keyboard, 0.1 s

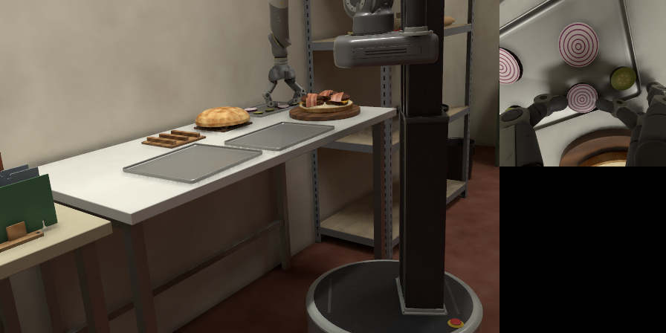R 113 385 2242, -1 100 0, 95 1 32, 45, tips 0 -37 159, 30 114 166, 0 31 160, -30 113 166. Base. Camera 1252, -2 28 96, 100 8 0

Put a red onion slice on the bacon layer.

> r4 x3 ring 0 1 0
